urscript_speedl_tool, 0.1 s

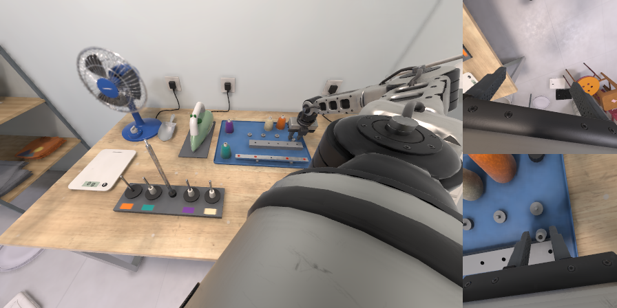R 309 478 594, 2 95 31, 100 0 -6, 32. L -510 124 -139, 0 100 0, -63 0 -78, 110. Base. Head -51 45. Camera 520, 0 71 71, 100 0 0

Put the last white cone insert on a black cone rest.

speedl(in_tool([-0.004, -0.002, 0.016, 0.00, 0.00, 0.00]), a=5) # right
rq_move(180) # right
speedl(in_tool([0.000, 0.000, 0.000, 0.00, 0.00, 0.00]), a=5) # left
rq_move(0) # left
set_base([0.000, 0.000, 0.00])
set_head([0.00, 0.00])
